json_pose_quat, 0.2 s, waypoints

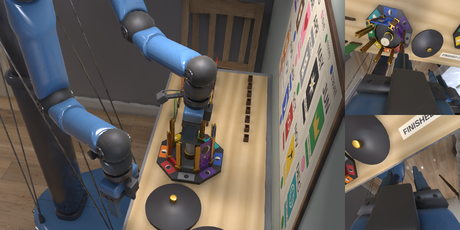R 310 -411 115, 0 0 -100, -34 -94 0, 54. L 450 -207 189, -10 0 -100, 0 -100 0, 6. Base. Camera 544 -963 989, -13 71 -69, 98 18 0
{"right": {"position": [0.310, -0.411, 0.115], "rotation": [0.000, -0.985, 0.171, -0.001], "gripper": 0.054}, "left": {"position": [0.450, -0.207, 0.189], "rotation": [0.001, -0.999, 0.001, 0.049], "gripper": 0.006}, "base": [0.000, 0.000, 0.000]}

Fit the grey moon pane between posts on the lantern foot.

{"right": {"position": [0.309, -0.410, 0.115]}, "left": {"position": [0.449, -0.206, 0.187], "gripper": 0.000}}
